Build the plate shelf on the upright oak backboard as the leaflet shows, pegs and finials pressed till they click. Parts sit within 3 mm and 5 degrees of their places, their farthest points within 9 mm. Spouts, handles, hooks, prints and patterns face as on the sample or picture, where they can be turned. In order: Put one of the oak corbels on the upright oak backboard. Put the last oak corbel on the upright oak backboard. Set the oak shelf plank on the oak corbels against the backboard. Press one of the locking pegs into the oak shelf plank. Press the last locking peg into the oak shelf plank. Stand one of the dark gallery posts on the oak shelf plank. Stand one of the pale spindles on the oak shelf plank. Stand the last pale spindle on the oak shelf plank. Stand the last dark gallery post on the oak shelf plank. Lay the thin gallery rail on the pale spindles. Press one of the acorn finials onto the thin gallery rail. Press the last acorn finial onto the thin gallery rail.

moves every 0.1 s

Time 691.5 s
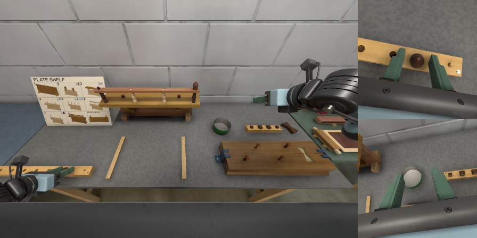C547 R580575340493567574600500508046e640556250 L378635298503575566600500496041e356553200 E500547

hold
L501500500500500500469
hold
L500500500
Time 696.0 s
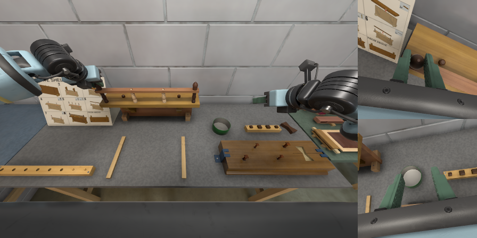C547 R580576341493567574600501508046e640556251 L410575370488576564598499520023e370537273 E500547

hold
L500508500498500500500
L500499499500500501500
L500497500
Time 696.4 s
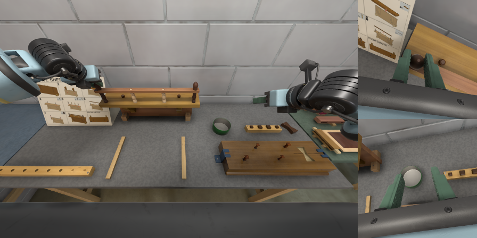C547 R580575340493567574600500508046e640556250 L410575368487576564598500520023e370536271 E500547

hold
hold
L500499499
hold
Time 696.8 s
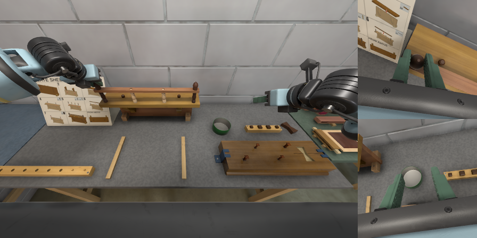C547 R580575340493567574600500508046e640556250 L410574369487576564598500520023e370536272 E500547

hold
L500503500
L500505500499500500518
hold
L500503500
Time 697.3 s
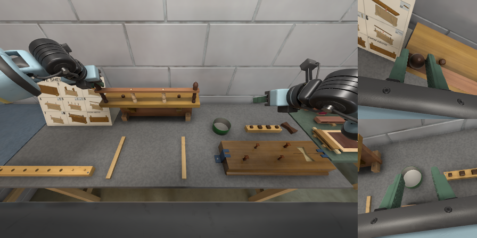C547 R580575340493567574600500508046e640556250 L410576368487576564598500520037e370537272 E500547

hold
L500500500
L501492496
L502484490
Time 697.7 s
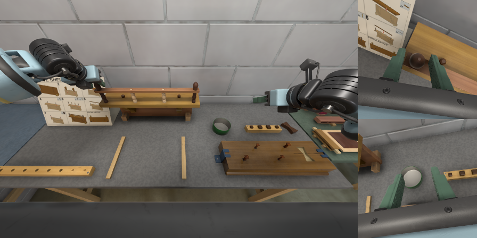C547 R580575340493567574600500508046e640556250 L410575368487576563598500520041e370536271 E500547

L501478484501501500500
L499477480501502500500
L491483478501504500500e486496477
L483495476502506500500
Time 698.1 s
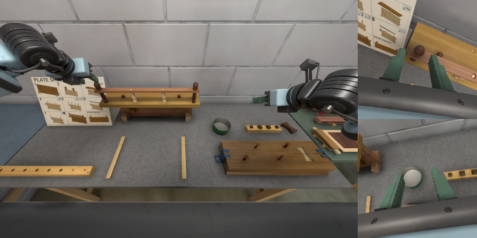C547 R580575340493567574600501508046e640556250 L409566360489575565599500517041e366534265 E500547

L474506475504508500500
L468514475505510500500
L466517475505511500500
L466517474505511501500
